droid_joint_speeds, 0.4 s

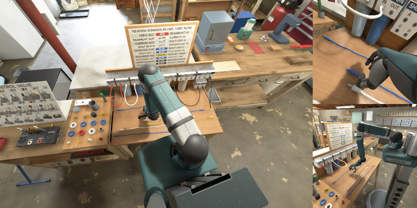R joints -10 72 118 -51 29, 491 108 45, 7 31 -95, 98 -22 0, 18, tips 17 24 106, 17 70 107, 6 44 74. Torso joints 843. Base. Head -18 58. Camera 5 152 980, 50 -16 -85, -31 -95 0

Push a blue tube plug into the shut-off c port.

[-0.06, 0.12, -0.14, 0.02, -0.01, 0.88, 0.000, 0.011, 0.000, 0.000, -0.012, 0.000, 0.000, 0.000, 0.000, 0.000, 0.000, 0.000, 0.000, 0.00, 0.00]
